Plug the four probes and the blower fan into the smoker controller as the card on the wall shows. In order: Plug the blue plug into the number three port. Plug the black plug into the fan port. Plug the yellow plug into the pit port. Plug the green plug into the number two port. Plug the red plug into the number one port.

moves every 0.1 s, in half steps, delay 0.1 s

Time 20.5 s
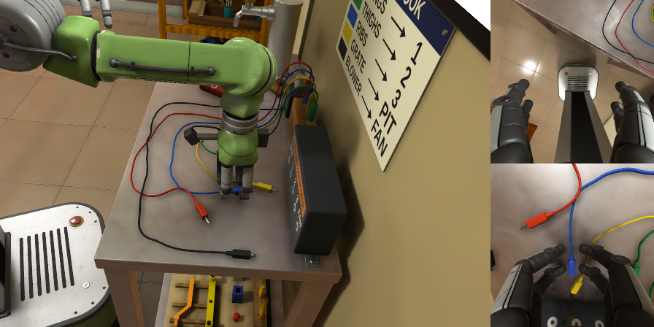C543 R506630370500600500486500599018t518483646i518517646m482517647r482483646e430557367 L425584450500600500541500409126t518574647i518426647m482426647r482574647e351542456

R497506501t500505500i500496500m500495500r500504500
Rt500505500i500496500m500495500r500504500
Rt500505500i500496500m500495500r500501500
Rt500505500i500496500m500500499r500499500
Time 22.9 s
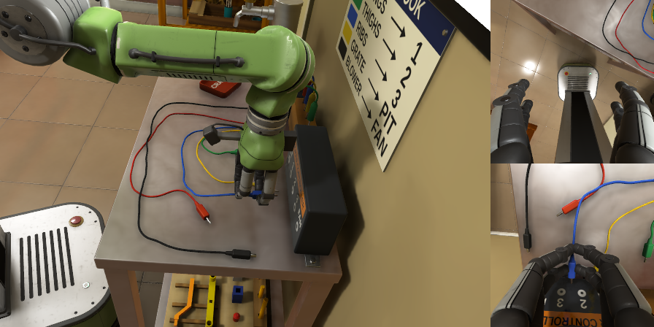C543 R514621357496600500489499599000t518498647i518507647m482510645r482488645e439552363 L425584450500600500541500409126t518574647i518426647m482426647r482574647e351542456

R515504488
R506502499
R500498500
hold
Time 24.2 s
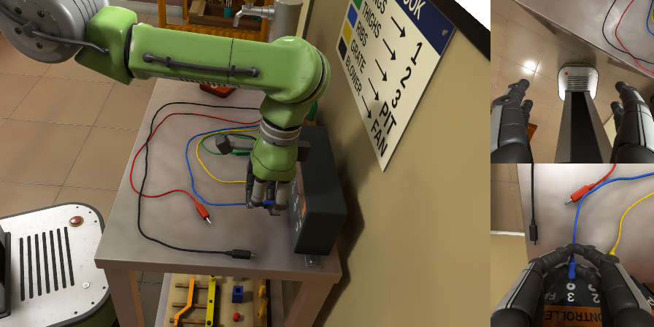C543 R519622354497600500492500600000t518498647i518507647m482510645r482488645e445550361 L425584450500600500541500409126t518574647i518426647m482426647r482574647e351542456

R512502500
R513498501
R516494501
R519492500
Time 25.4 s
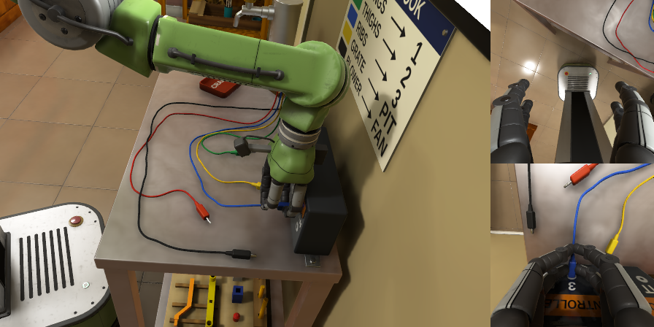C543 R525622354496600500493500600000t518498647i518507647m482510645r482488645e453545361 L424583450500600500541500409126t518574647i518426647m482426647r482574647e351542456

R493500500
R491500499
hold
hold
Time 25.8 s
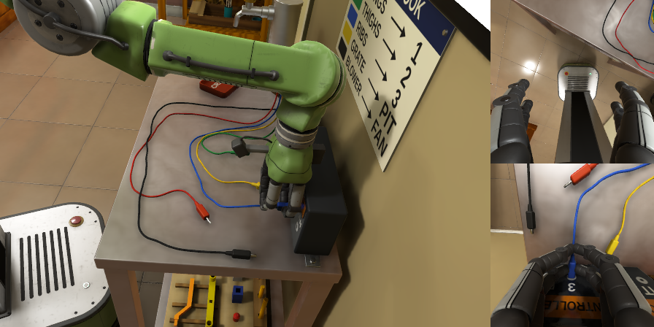C543 R525622354497600500493500600000t518498647i518507647m482510645r482488645e451547361 L425584450500600500541500409126t518574647i518426647m482426647r482574647e351542456

hold
hold
hold
Rt500526482i500462472m500465477r500535478
R497498501t500510492i500479487m500480490r500520490
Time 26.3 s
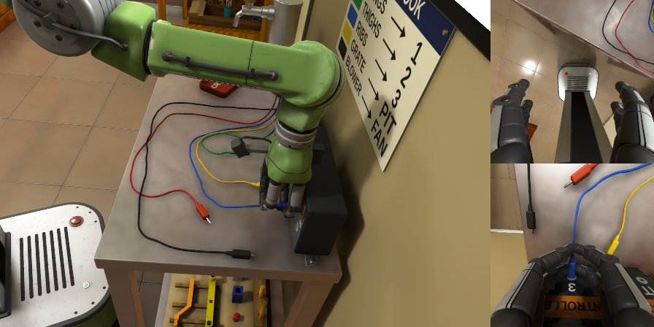C543 R525622354498600500492500600000t518498647i518507647m482510645r482488645e450547361 L425584450500600500541500409126t518574647i518426647m482426647r482574647e351542456

Rt500491499i500502497m500500499r500501499
Rt500484500i500511499m500508501r500494501
Rt500483501i500514501m500509501r500493501
Rt500490501m500508501r500493501
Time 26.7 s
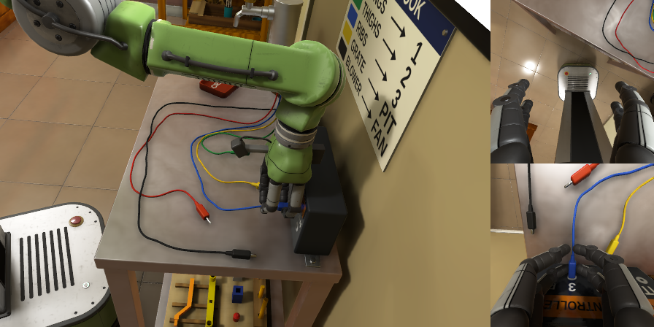C543 R525622354497600500493500600009t519487646i518512645m482514646r482485646e450547361 L425584450500600500541500409126t518574647i518426647m482426647r482574647e351542456

Rt500497501i500504501m500503501r500497501
Rt500501500
R497498501m500499500r500501500
hold
R496492500t500495500i500505500m500505500r500495500
R492480497
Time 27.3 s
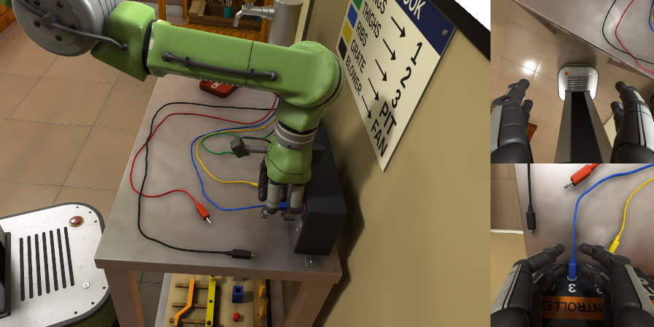C543 R525622354497600500493500600022t519481647i518519647m482519647r482481647e450547361 L425584450500600500541500409126t518574647i518426647m482426647r482574647e351542456

R481468488500502500500m500504500
R465456473501504498500
R448462455501506498500
R440476441501508498500
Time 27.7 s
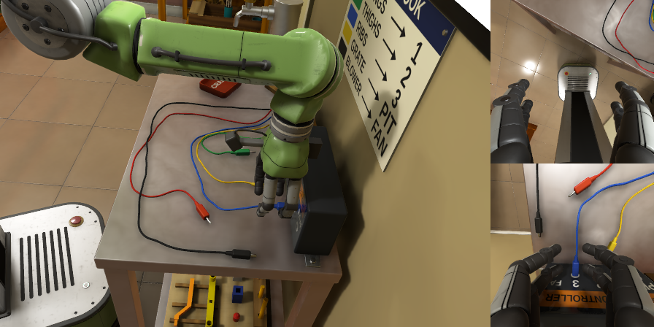C543 R521617351498600500494500600031t519476647i518524647m482524647r482476647e446549360 L425584450500600500541500409126t518574647i518426647m482426647r482574647e351542456

R441502437500508500500
R446526440498510499500
R458542454498508499500
R475550472500508500500
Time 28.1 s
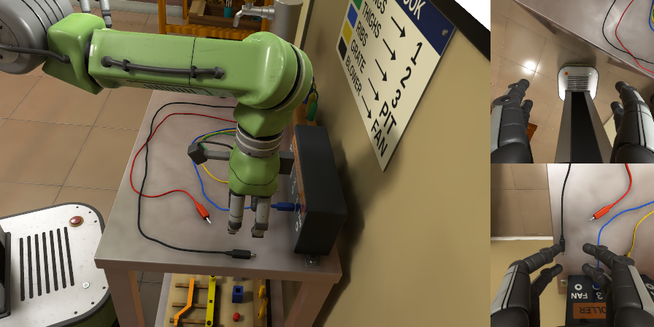C543 R509616339500600500500500600032t519476647i518524647m482524647r482476647e435553357 L425584450500600500541500409126t518574647i518426647m482426647r482574647e351542456

R489544488
R495530497498502499500
R497514498
hold
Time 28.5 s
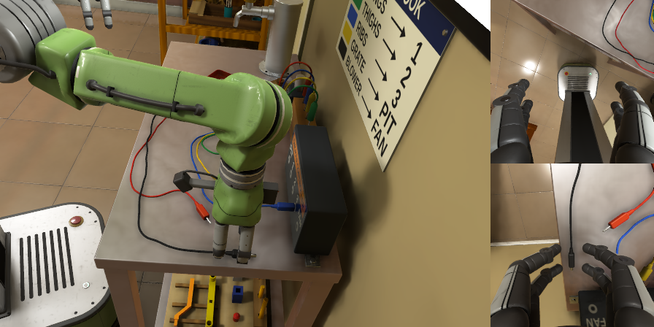C543 R506625335500600500504500600032t519476647i518524647m482524647r482476647e433555356 L425584450500600500541500409126t518574647i518426647m482426647r482574647e351542456

R497500501
hold
hold
hold
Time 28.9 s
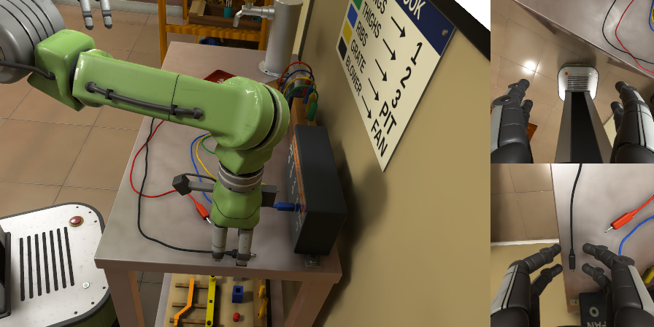C543 R506626335500600500504500600032t519476647i518524647m482524647r482476647e432555356 L425584450500600500541500409126t518574647i518426647m482426647r482574647e351542456

R497510501t500505500i500494500m500494500r500506500
R496520502
R496524502t500505500i500494500m500494500r500506500
R497520501t500505500i500494500m500494500r500506500
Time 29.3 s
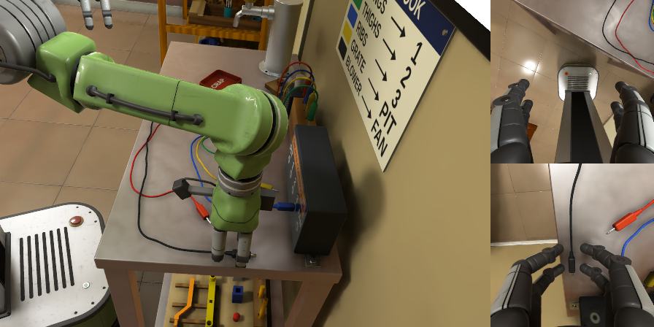C543 R506629335500600500504500600023t519481647i518519647m482519647r482480647e433556356 L425584450500600500541500409126t518574647i518426647m482426647r482574647e351542456

R497512501t500505500i500494500m500494500r500506500
Rt500505500i500494500m500494500r500506500
R497500501t500505500i500494500m500494500r500506500
Rt500505500i500494500m500494500r500506500
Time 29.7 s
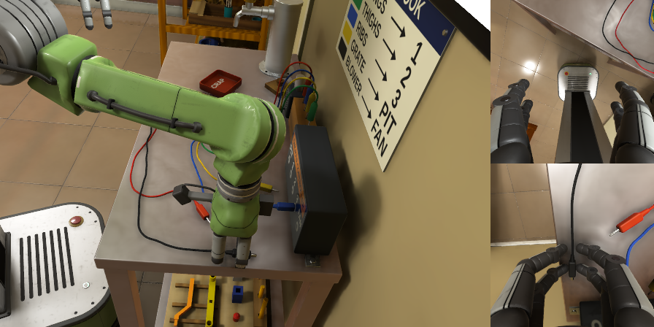C543 R506632335500600500504500600010t519486647i518513647m482513647r482486647e433556356 L425584450500600500541500409126t518574647i518426647m482426647r482574647e351542456

Rt500505500i500494499m500499499r500501499
Rt500505500i500494500
Rt500505500i500494500
Rt500505500i500494500
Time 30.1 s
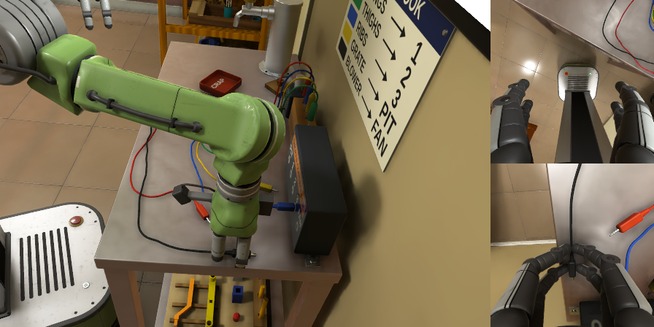C543 R506632335500600500504500600000t519492647i518507647m482513647r482486647e433556356 L425584450500600500541500409126t518574647i518426647m482426647r482574647e351542456

Rt500506499i500493499
Rt500507499
Rt500514493i500481490m500483493r500517493
Rt500524485i500466477m500468482r500532482
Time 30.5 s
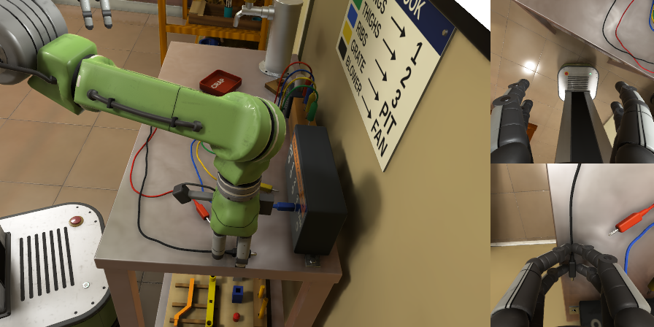C543 R506631335500600500504500600000t519494648i518506649m482513647r482486647e433556356 L425584450500600500541500409126t518574647i518426647m482426647r482574647e351542456

Rt500531478i500456465m500458472r500542472
Ri500457466
Ri500458467
Rt500529481
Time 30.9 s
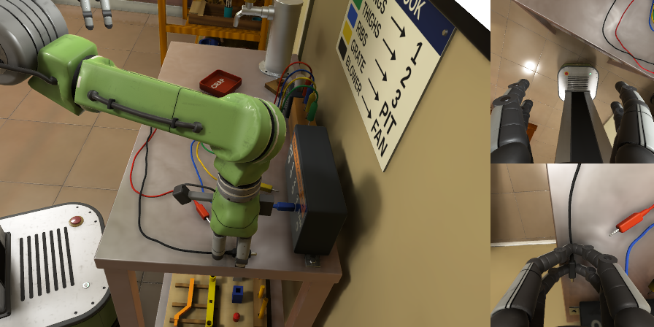C543 R506632335500600500504500600000t518497646i518505647m482510646r482488646e433556356 L425584450500600500541500409126t518574647i518426647m482426647r482574647e351542456

Ri500457467
hold
R497498501
R497490501
R499478502
R507456507502500501500
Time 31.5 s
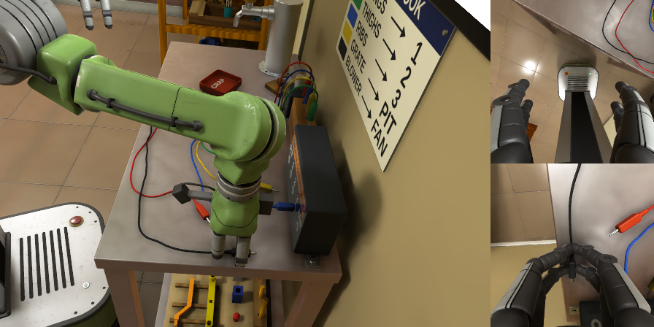C543 R506631335500600500504500600000t518497646i518505648m482510646r482489646e433556356 L425584450500600500541500409126t518574647i518426647m482426647r482574647e351542456

R516444515501502503500
R532454527
R543472537500504504500
R545490538
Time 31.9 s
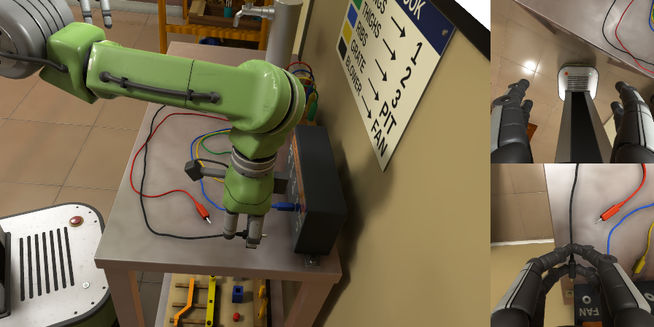C543 R511622339498600500505500600000t518497646i518505648m482510646r482489646e436554356 L425584450500600500541500409126t518574647i518426647m482426647r482574647e351542456

R538500529501502503500
R525504516
R515502507
R503502502
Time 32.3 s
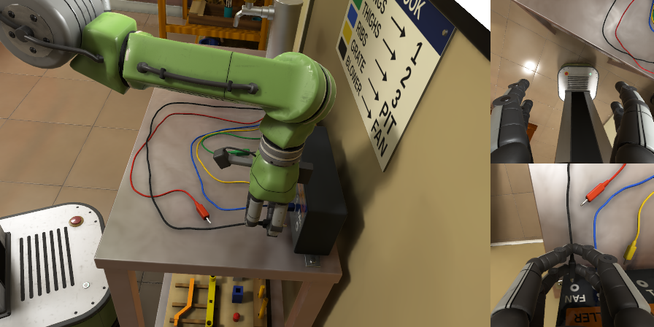C543 R518622344496600500506500600000t518497646i518505648m482510646r482489646e445550357 L425584450500600500541500409126t518574647i518426647m482426647r482574647e351542456

hold
hold
R499498502 L499500502
hold
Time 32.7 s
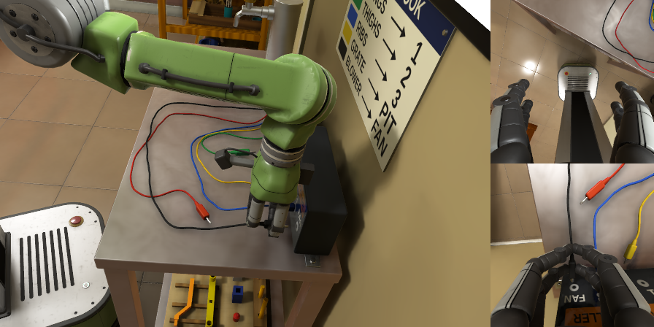C543 R519622344496600500506500600000t518497646i518505648m482510646r482489646e446549357 L425584450500600500541500409126t518574647i518426647m482426647r482574647e351542456

hold
hold
hold
R507496500501494503500
R517496499501488503500
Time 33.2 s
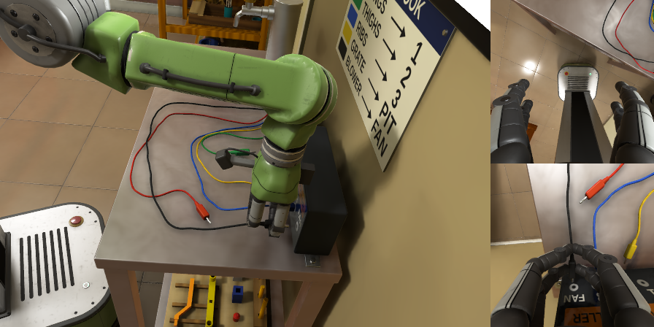C543 R519622344496600500506500600000t518497646i518505648m482510646r482489646e446549357 L425584450500600500541500409126t518574647i518426647m482426647r482574647e351542456

R520498498499490502500
R514504500
R513500501
R512496500
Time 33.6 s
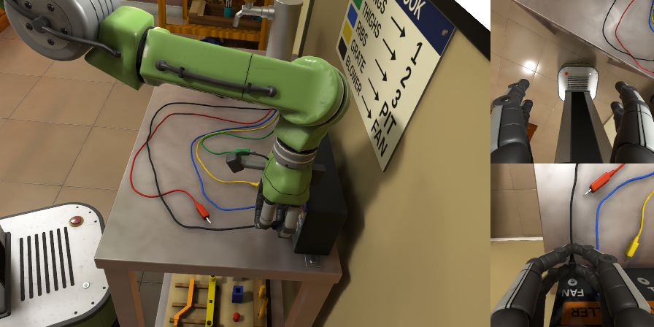C543 R523623344494600500500500600000t518497646i518505648m482510646r482489646e451546357 L425584450500600500541500409126t518574647i518426647m482426647r482574647e351542456

R514492500
R514494500
R520492498
R522490499
